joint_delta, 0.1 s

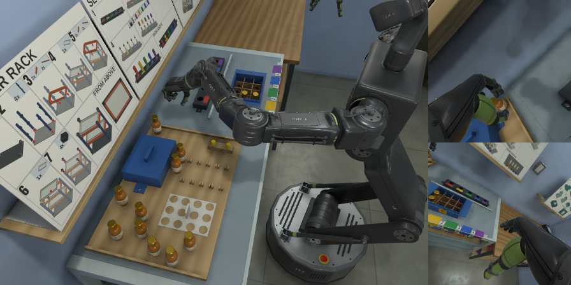R joints 48 100 -1 124 103 -92 33, 314 -373 1167, 0 0 -100, 100 0 0, 96, tips 15 -12 123, 21 106 124, 4 106 125, -13 107 122, -28 104 102. L joints 94 34 -95 74 57 -58 55, 687 210 972, 15 4 -99, -99 -7 -15, 37, tips 15 -21 124, 24 -72 125, 7 -73 125, -10 -41 66, -21 -39 60. Torso joints 388. Base. Camera 112 956 1778, 32 -58 -75, -88 -48 0

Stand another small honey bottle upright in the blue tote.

L481486515390513539457501t500501500i500500500m500500500r500500500l500499499 B500500500
